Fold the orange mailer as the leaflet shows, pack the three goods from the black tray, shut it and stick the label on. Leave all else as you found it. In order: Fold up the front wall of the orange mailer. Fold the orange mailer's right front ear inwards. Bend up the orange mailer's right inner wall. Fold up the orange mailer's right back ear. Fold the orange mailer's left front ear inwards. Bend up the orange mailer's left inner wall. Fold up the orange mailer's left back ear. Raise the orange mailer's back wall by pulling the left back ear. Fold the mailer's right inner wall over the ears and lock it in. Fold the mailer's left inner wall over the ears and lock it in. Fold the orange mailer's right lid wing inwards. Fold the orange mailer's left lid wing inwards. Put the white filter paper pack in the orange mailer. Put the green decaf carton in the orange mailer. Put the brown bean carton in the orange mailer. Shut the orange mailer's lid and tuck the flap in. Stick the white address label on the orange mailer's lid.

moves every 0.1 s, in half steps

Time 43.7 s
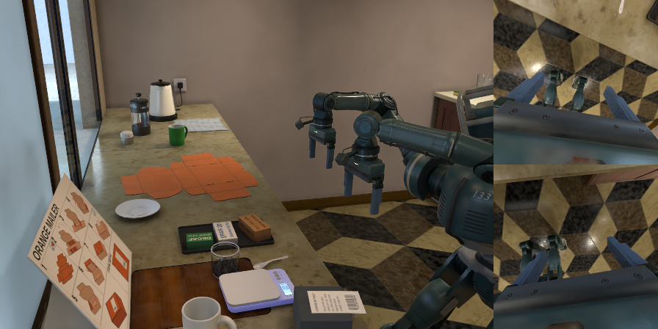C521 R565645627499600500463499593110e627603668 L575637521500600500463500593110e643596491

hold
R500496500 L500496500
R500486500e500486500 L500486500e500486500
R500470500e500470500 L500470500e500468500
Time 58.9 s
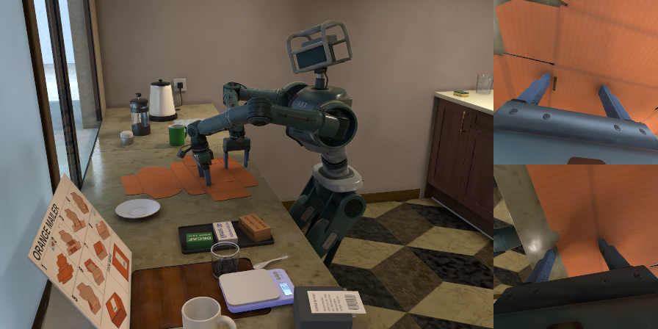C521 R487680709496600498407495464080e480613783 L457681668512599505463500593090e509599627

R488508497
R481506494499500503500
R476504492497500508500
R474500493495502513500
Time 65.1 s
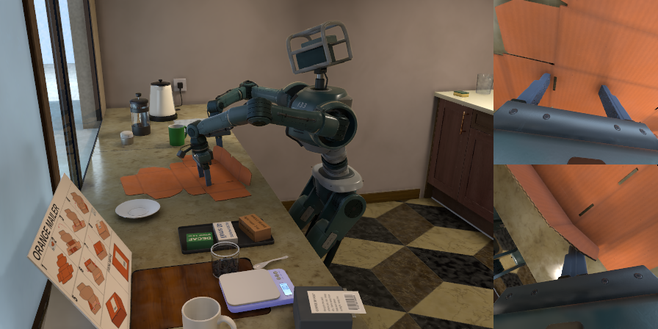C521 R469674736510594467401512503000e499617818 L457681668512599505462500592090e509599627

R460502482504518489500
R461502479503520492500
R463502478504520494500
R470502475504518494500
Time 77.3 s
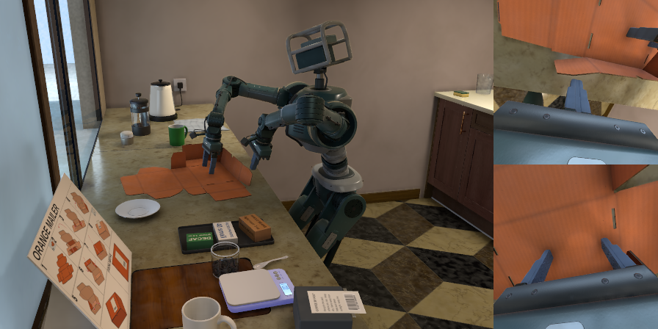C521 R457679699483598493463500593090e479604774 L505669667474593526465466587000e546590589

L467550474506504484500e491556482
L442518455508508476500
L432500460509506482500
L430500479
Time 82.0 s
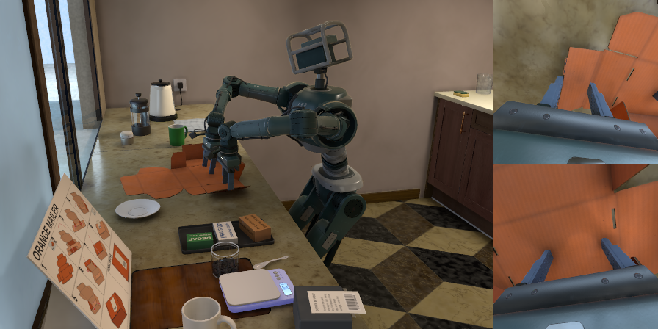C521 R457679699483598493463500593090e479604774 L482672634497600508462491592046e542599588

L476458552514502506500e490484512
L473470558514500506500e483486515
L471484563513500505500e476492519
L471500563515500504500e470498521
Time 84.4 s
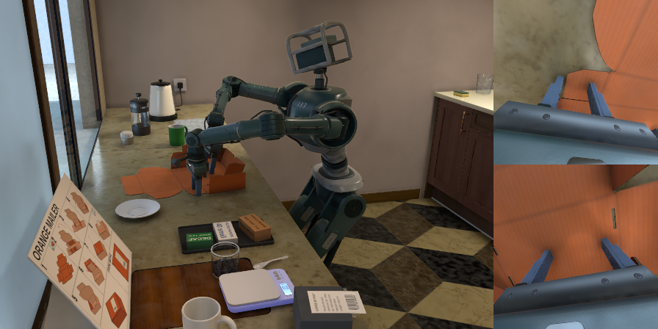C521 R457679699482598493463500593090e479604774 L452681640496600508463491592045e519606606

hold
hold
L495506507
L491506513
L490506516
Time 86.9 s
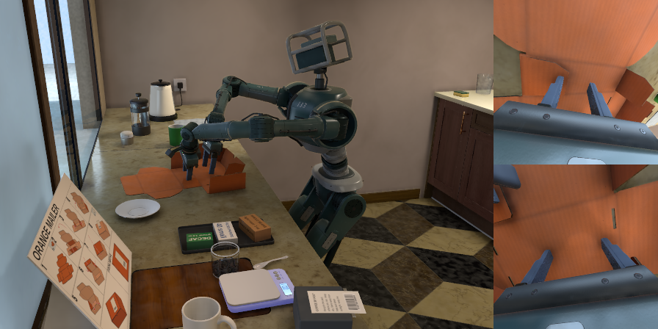C521 R457679699482598492463500593090e479604774 L438676672485592535465462585045e511611617

L506442466488500493495
L510442444478500491500
L517470430472500487500e508456503
L519494424466500485500
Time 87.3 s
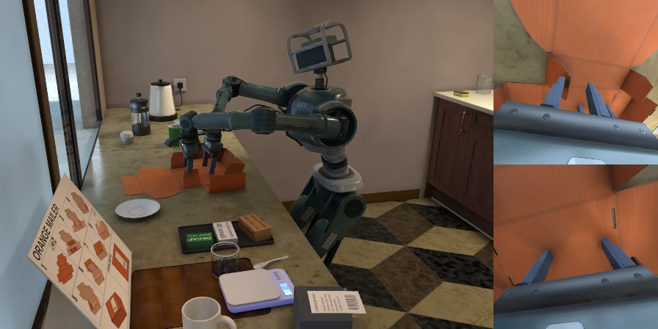C521 R457679699482598492463500593090e479604774 L441667664489596525463473589040e513603617

L516504432466500485474
L509526454472500489500
L499542476480500492500
L496536491488500495500
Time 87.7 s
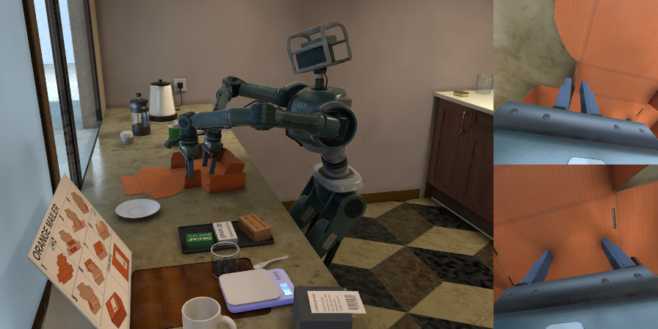C521 R457679699482598492463500593090e479604774 L444670652498600502462498592014e511602620

hold
hold
L497504499502500499486
hold
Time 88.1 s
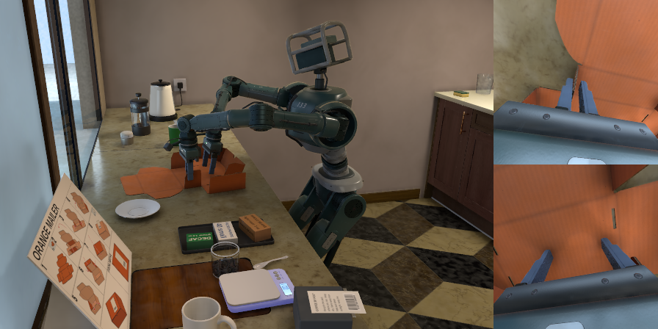C521 R457679699482598492463500593090e479604774 L444672652500600500462500592009e511603621

hold
hold
L497502499500500500500
L506494504499500503500
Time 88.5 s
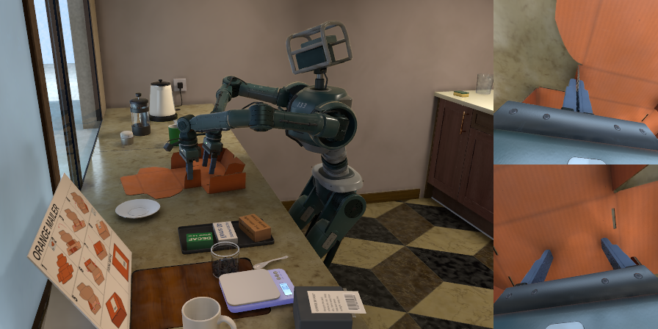C521 R457679699482598492463500593090e479604774 L444672652500600500462500592002e511603621

L517486507496500506500
L534478515495500509500
L546474522496502511500
L560476533498504510500
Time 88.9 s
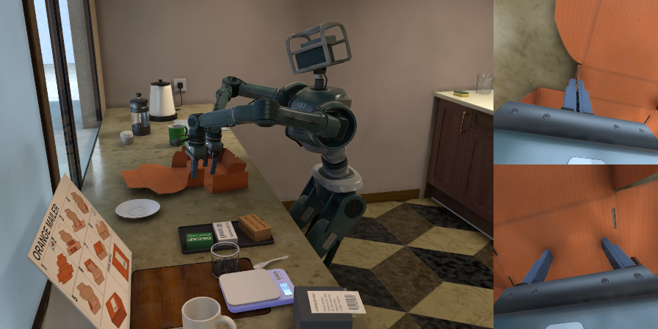C521 R458679699484598492460501592090e480604774 L448670652487599493459501591002e516596615

L570486544500508509500
L576500552503512505500e523468487
L573516554503514501500
R494500501498500501500 L481500494500500496500
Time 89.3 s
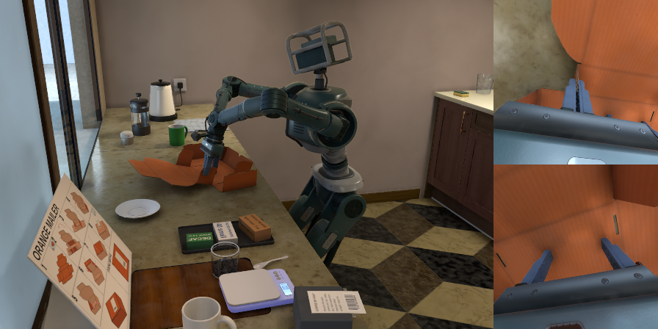C521 R459679699485599493460500592090e479604774 L459668655471595485456500590003e521587612

L470504488506502484500
R495502498
hold
R499500498498500501500
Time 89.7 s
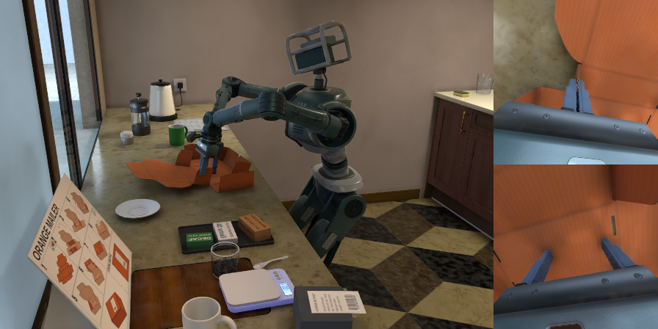C521 R459679700485599493459501591090e480604774 L455669654478597488456501590002e520590613

R496496495497498504500 L498502501497502499507
R489482483492496515500
R481474469486496527500
R476482460485498529500
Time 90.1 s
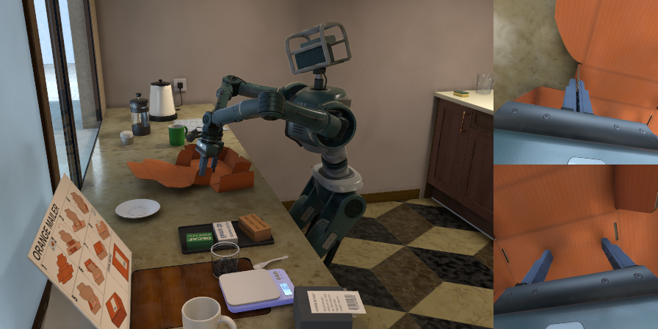C521 R457677697478597489457501590090e480603775 L455669654478597488456502590002e519590613

R476498460486498527500
R481514469489498523500 L500502500
R488526484491500518500e497512488
R495532494e497514493 L500502500499502503500
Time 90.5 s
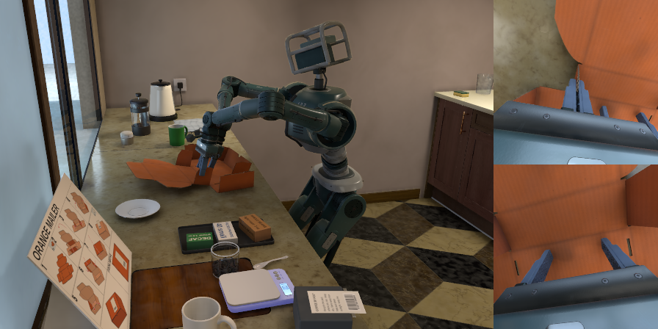C521 R452678690460589479456501590090e479604772 L455669654478597488456502590002e519590613

R499530498e497512495 L505500502
R500528500 L514496506498502505500
L527496514497502508500
R498528501 L539496521497502508500
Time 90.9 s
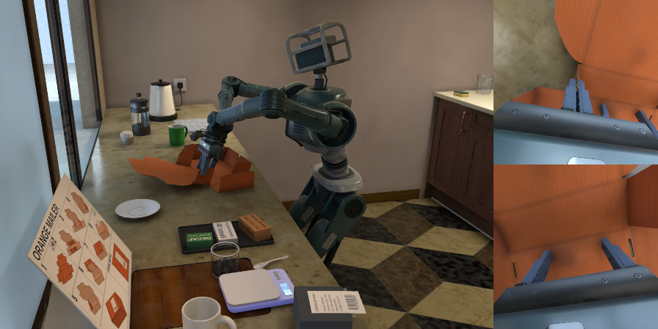C521 R452678690458588479456501590090e479604771 L456668654471595485456500590002e521588612

L548498526497502504500
L552504530498502501507
L552512533501504497500
L555522536501506493507
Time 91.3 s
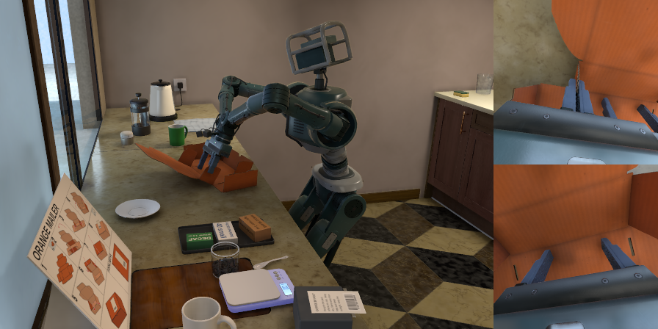C521 R453678690459588478455501589090e479604772 L464667657461590480454500589003e523584613

L554534534504506489500
L547542528
L538546524
L529548519
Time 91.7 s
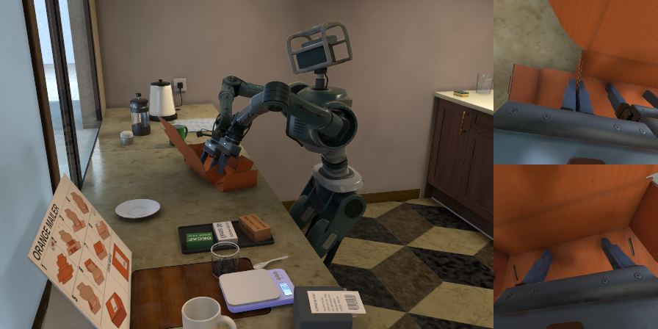C521 R453678690458588478455501589090e479604772 L472670661461590480455500589004e522583614

L520544513
hold
hold
hold
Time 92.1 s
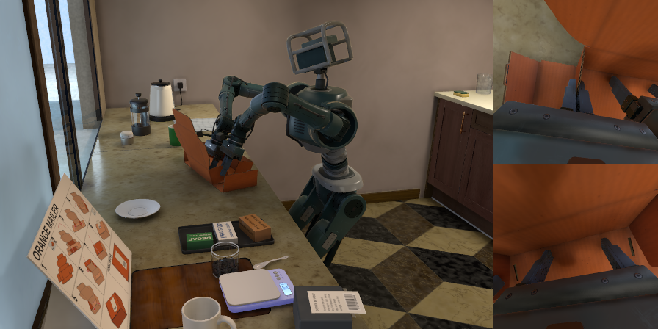C521 R453678690458588478455501589090e479604772 L474672663462590480455501589003e521584615

hold
hold
L507532505505498491506
L513538509505492488500
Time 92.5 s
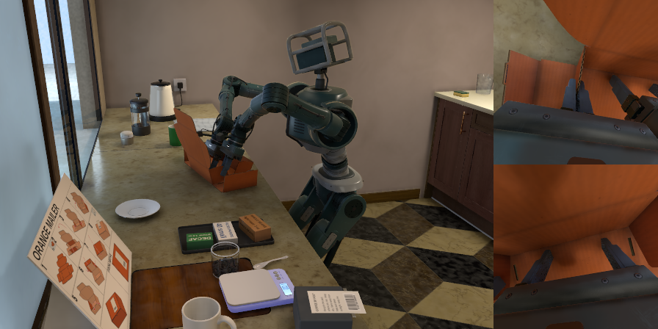C521 R453678690458588478455501589090e479604772 L474672663462590480454500589003e521585615

L519546511
R492522502500504496497 L520548510507500483500
R507494510506498486500 L517544507
R523464520512494474497
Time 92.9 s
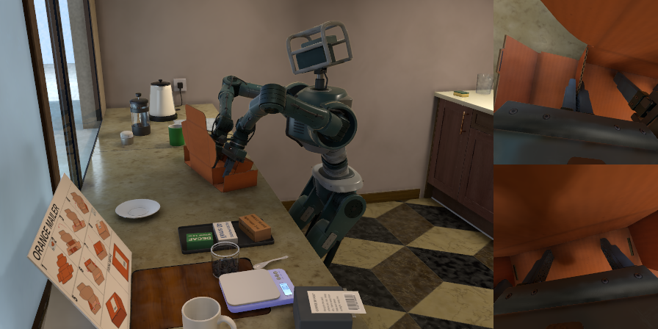C521 R454678691462590480454500589087e479603772 L477675664463591480452500588003e520586616

R538440533514494469497
R544440545516498468500
R539444557515500471497
R531442567515500475500
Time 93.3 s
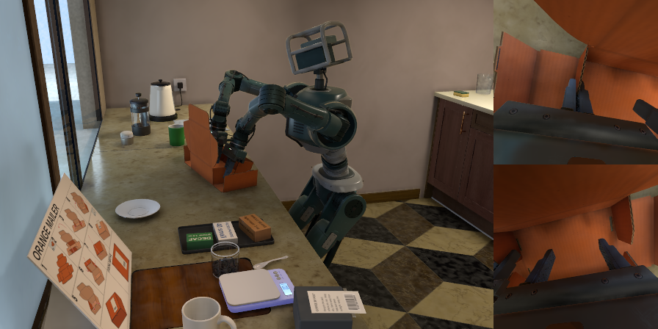C521 R462666700482598488452502588081e482597779 L477676665464591480452500588003e520586616

R515442577512500479497e522472554
R501448580508500485500
R485474583506500490497
R475500581505500493500
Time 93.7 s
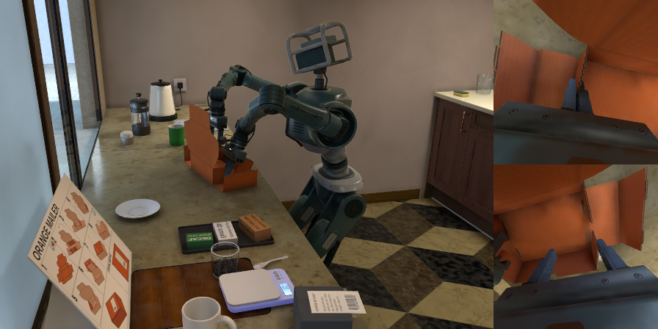C521 R464655716493600494452501588075e487594791 L477676665465591480452500588003e519586616

R479510553504500494497
R489506519501500497500
R496502500500500500497
hold
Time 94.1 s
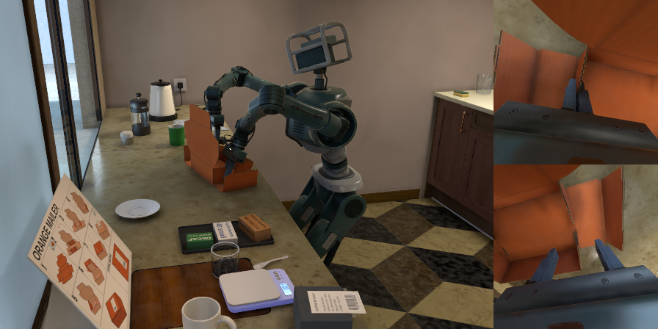C521 R461656723495600495452502588069e488596796 L477676665465592480452500588003e520586616

R497502499500500500497
hold
R499502498500500500497
R501502497
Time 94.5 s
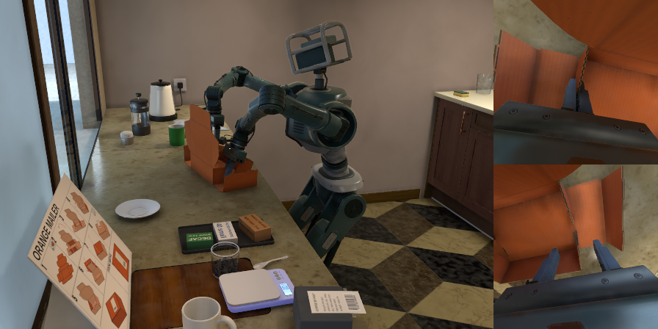C521 R462656723495600495452502588063e488596796 L477676665465592480452500588002e519586616

R499502498502500499497
hold
R497502499500500500497
hold
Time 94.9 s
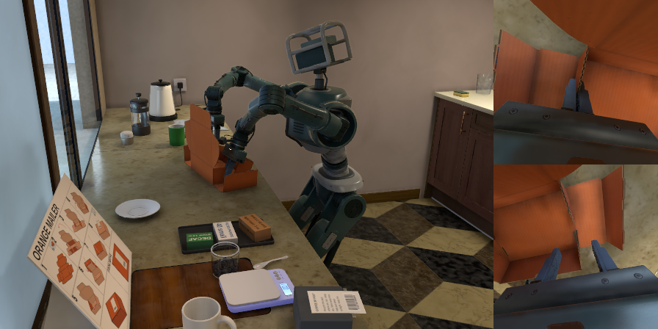C521 R462656723495600496452501588057e488596796 L477676665465592481452500588002e519586616

R497502499500500500497
hold
R497502499500500500497
L502522499
